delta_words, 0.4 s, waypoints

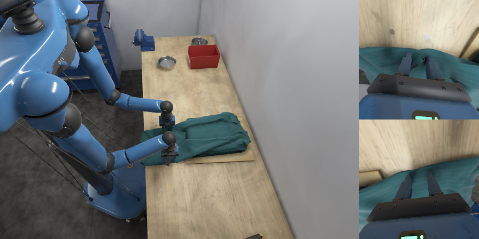R -28 1089 502, 0 100 0, -99 0 -11, 39. L -49 1091 706, 0 100 0, 99 0 11, 39. Base. Camera 1991, 2 81 58, 100 -3 0

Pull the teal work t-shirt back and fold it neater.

R down 2 L down 2 tipaway 0 B500500500
